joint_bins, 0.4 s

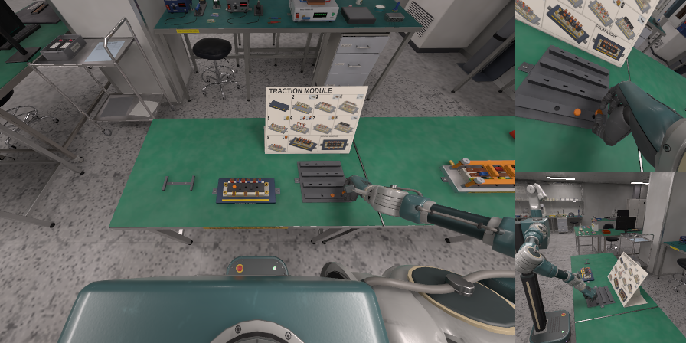R joints 38 86 -86 113 12 -30 95, 391 -358 36, 0 14 -99, 97 -24 -3, 2, tips 18 33 106, 18 58 108, 7 44 67, -10 41 59, -21 40 54. Torso joints 785. Base. Head 0 60. Camera 118 -6 689, 50 0 -87, 0 -100 0

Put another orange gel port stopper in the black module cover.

136 128 138 161 146 96 112 0 128 128 128 128 128 128 128 128 128 128 128 128 128 128 128 128 128 128 128 128 128
